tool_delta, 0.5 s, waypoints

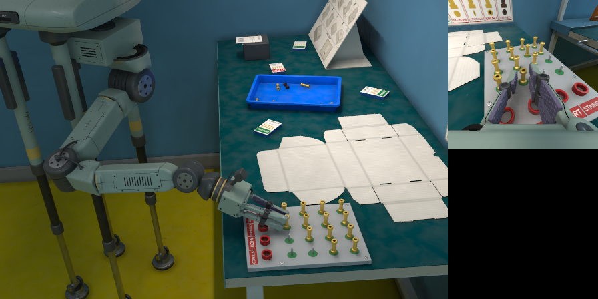R 83 797 955, 89 34 -30, -32 0 -95, 22. Base. Camera 839, -3 53 85, 100 7 0

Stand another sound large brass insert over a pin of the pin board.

R528476478505495505500
